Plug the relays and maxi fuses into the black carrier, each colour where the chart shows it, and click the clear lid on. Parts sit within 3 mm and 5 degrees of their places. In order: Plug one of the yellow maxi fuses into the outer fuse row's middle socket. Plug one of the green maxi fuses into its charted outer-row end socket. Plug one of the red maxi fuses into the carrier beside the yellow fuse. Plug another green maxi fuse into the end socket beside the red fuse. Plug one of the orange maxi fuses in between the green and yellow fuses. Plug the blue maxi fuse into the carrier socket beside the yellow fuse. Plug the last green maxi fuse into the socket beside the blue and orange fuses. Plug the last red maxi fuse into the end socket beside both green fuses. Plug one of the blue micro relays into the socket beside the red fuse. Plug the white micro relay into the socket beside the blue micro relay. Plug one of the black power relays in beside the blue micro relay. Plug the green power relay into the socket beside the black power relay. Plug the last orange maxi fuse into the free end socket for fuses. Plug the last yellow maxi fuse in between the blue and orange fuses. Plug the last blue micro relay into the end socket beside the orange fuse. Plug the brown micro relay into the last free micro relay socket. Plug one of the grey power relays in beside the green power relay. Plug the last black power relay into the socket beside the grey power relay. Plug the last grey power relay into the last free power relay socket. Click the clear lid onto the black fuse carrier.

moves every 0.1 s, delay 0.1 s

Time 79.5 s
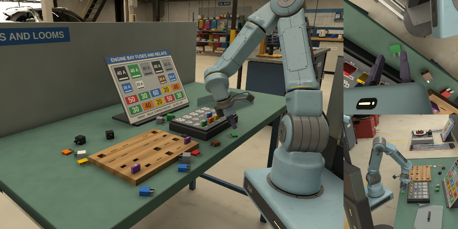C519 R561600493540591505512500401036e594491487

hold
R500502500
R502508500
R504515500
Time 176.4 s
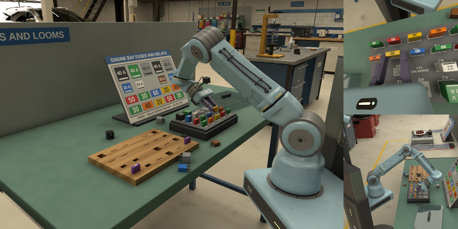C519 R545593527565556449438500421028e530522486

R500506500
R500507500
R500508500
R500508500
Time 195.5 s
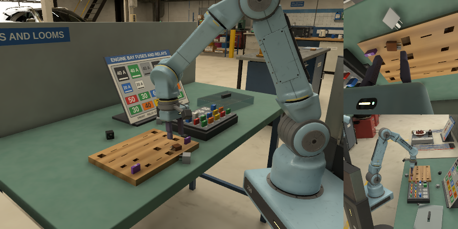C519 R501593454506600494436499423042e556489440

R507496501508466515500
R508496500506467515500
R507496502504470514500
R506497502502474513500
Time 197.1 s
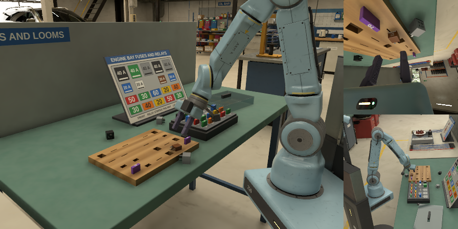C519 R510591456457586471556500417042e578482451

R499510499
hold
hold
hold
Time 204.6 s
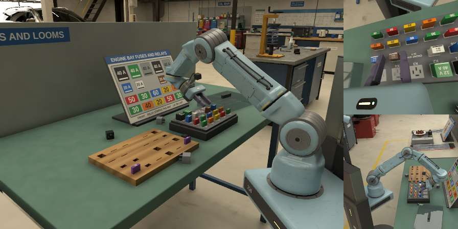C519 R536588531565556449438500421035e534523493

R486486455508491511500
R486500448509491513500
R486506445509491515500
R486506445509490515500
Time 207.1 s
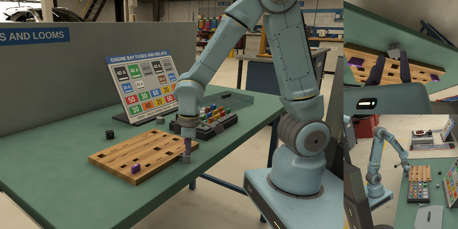C519 R514602441500600500490500401035e564486436

R499515499
R500512499
R500507500
R500503500
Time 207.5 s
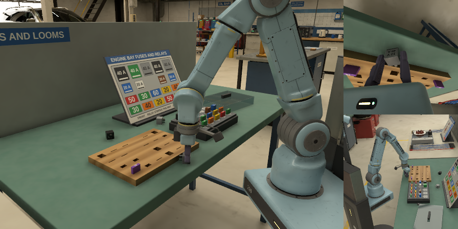C519 R514607441500600500488500401035e559488436

hold
hold
R500500500500501500483
hold
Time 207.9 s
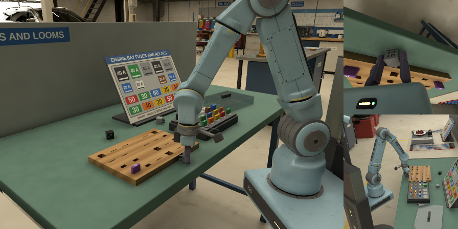C519 R514607441500600500488500401035e558488436

hold
hold
hold
R500490500
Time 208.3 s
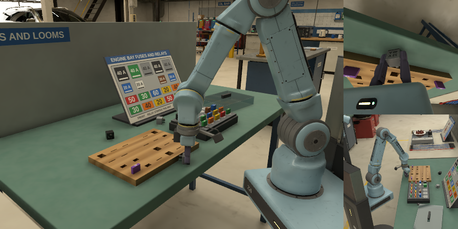C519 R514607441500600500487500401027e558488436

R500476500
R499469503500505500500
R495471506500513500500
R491479511500524500500
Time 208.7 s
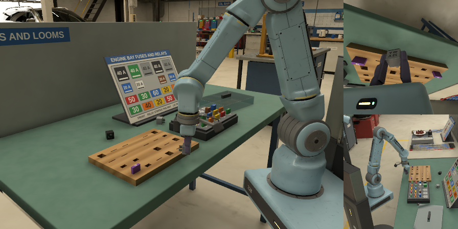C519 R513597442500600500481500402027e565485436

R487488515500534500500
R484495519499541500500
R484497521499543500500
R486503520500540500500
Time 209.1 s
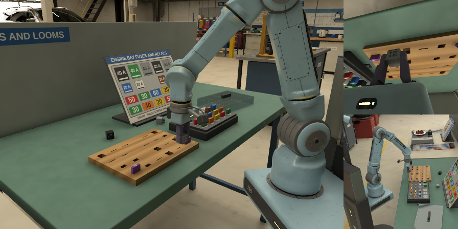C519 R507593449500600500434500425027e566485437

R488512517500535500500
R492521512500525500500
R496526507500513500500
R499520503500505500500
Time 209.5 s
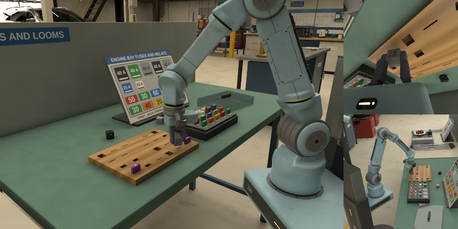C519 R503599455500600500408500461027e557488436

R500508501
hold
hold
R500500500500500500510
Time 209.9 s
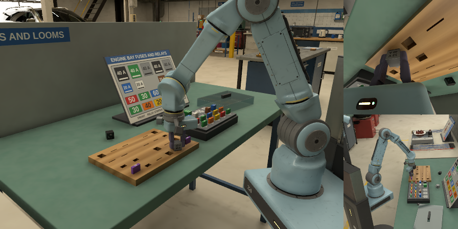C519 R503602456500600500407500464027e553490436

R500500500500500500507
R499500500
hold
hold
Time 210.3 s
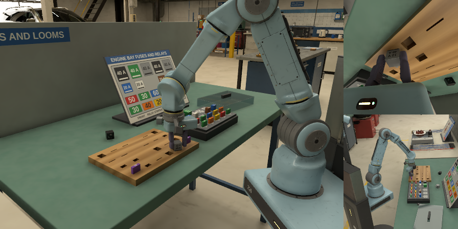C519 R502602456500600500407500464034e553490436

hold
R499500499
R498500499503500502500
R499499500508500503500
R501499502514500505500
R501500502519500507500e507499474
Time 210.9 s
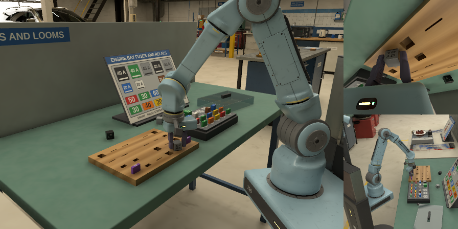C519 R502602456498600505407500464034e554490433

R500500501521500508500e506502469
R499500501521500508500e503506461
R499500501520500508500e501511453
R499500501519500507500e499516446
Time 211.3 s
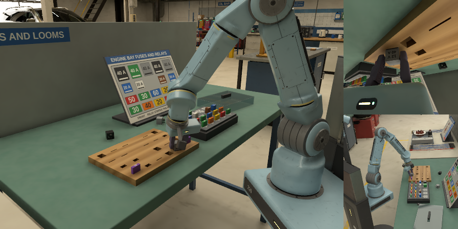C519 R502602457487593534407500463034e556491420

R500500500517500506500
R500501500514500505500
R500501500508500503500
R500500500503501501500
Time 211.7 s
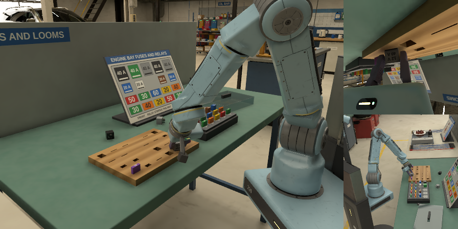C519 R502602457478581555407500463034e556499398

R500500502
hold
R500500500500500500484
hold
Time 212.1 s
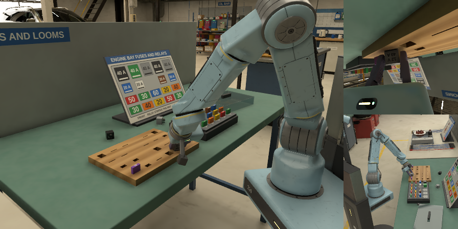C519 R502602457478579557407500464034e556501395

hold
hold
R500499500
R500489502499499500500
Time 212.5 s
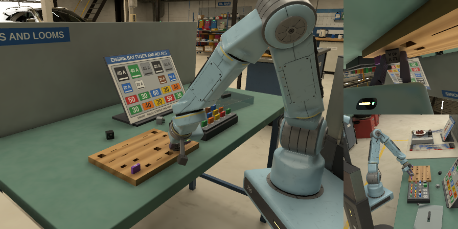C519 R502602457478579557407500464027e556501395

R501477505497499499500e518477529
R503470511494498498500e525468549
R504469516491497496500
R506473521489496495500
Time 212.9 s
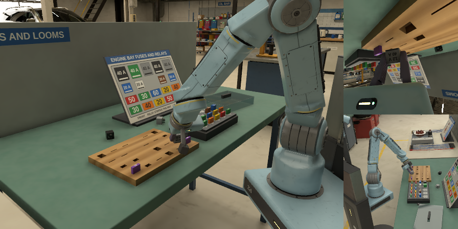C519 R502594459478582553407500462027e563492406

R507479524487495495500
R506485523487495494500
R507489523487495494500
R507494523487495493500
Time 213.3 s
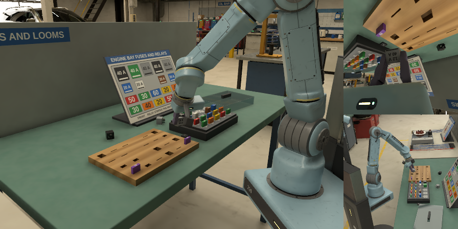C519 R505584469483592536410500456027e572484430

R507496525486495492500
R507497527486494492500
R509497529485493491500
R510497531484493490500
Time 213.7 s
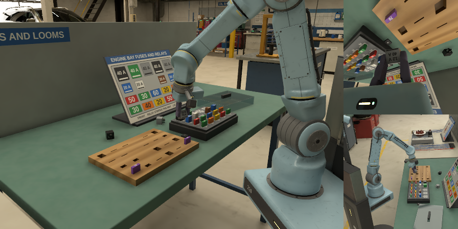C519 R508582479491598515414500450027e570484440

R510497533483493489500
R511497536482492487500
R511496537481491486500
R512496538481492485500
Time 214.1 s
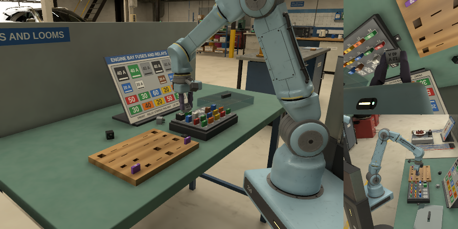C519 R512581494508599490419500441027e558488450

R513496538481492484500
R513496539481492483500
R512497539482492483500
R512499536484492484500
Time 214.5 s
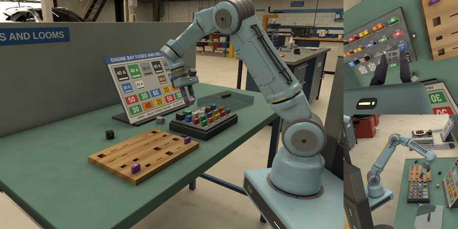C519 R517579511533588465427500431027e544500468

R512501534485492484500
R510510530487493486500
R508523524490495488500
R505531515494496492500
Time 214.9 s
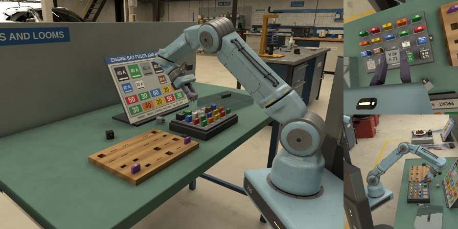C519 R522580526555569452435499424027e536516487

R502532506498498496500
R501523501
R500510500
hold
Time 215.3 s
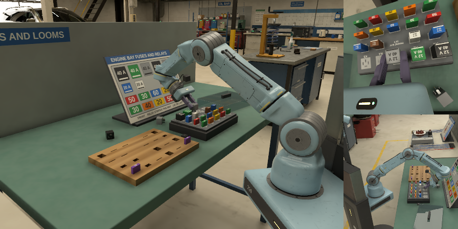C519 R523592530562561450437500422027e532526493

hold
hold
R500500500
R500501500
R500502499499500500500
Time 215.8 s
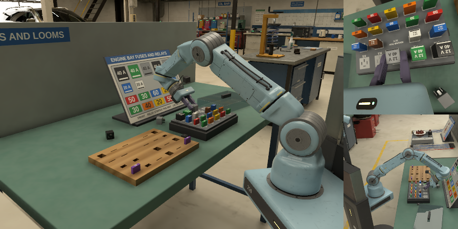C519 R523592530562561451437500422027e531526493

R500504499
R500505500
R500506501
R500506500
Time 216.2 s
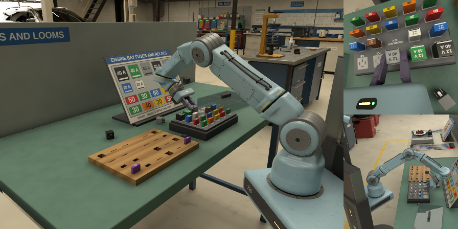C519 R523594529562561450437500422027e531527493

R500507500
R500508500
R500509500
R500508500
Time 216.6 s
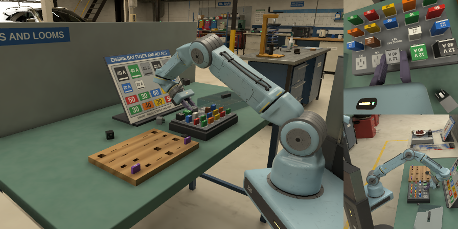C519 R523595529562561450437500422027e530528493

R500503500
R500501500
R500499500
hold
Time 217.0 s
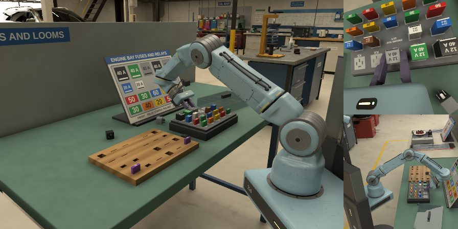C519 R523596529562561450437500422027e530528494

hold
R500499500500500500510
R500499500500500500508
R500499500
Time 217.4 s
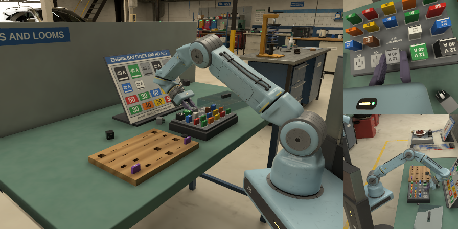C519 R523596529562561450437500422033e531528493

hold
R500500500
R499500499
R498494499
R495481502
R491472503501498501500
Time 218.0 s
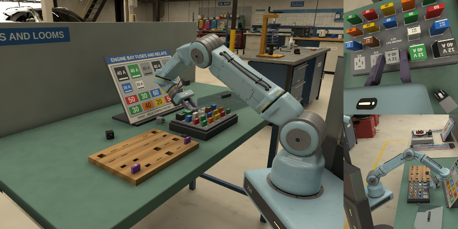C519 R522595529562561450437500422035e531527493

R486476500502492502500
R480485493503483505500
R473496485504472508500
R467503479505464511500
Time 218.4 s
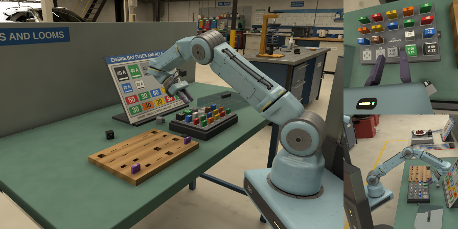C519 R516585529565565460448499415035e531524489

R462506478504460513500
R460506478502458515500
R460506478499457515500
R460506478497457515500
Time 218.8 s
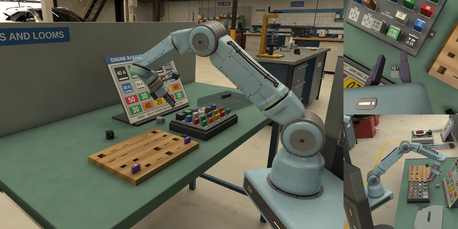C519 R501587520562578502504499400035e529515474

R460506479495457514500
R459506480493457513500
R459506480491458512500
R458506481489457510500
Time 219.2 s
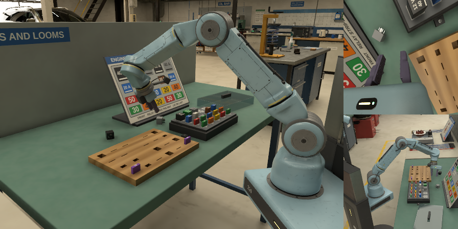C519 R484590510534590527563499423035e533508467

R458506481487457508500
R457507482486457506500
R457506483486458504500
R458507483486459502500
